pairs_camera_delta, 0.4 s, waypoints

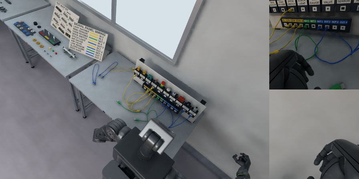R 629 393 1068, -24 -62 75, 97 -10 23, 14, tips 14 21 90, 15 58 92, 5 36 63, -8 34 55, -18 33 50. L 142 359 1418, 48 53 70, -1 80 -60, 14, tips 14 -21 90, 14 -58 91, 5 -37 62, -9 -33 56, -18 -33 50. Base. Camera 1390, 13 -60 -79

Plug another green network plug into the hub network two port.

R: position x=+0 y=+0 z=+0 rotation rx=-0.1 ry=+0.1 rz=+0.0 thumb thumb_x=+0 thumb_y=-1 thumb_z=+0 middle middle_x=+0 middle_y=+0 middle_z=+0 ring ring_x=+0 ring_y=+0 ring_z=+0 little little_x=+0 little_y=+0 little_z=+0 | L: position x=-35 y=-147 z=-29 rotation rx=-0.8 ry=+11.3 rz=-6.0 thumb thumb_x=+0 thumb_y=+0 thumb_z=+0 index index_x=+0 index_y=+0 index_z=+0 middle middle_x=+0 middle_y=+0 middle_z=+0 ring ring_x=+0 ring_y=+0 ring_z=+0 little little_x=+0 little_y=+0 little_z=+0
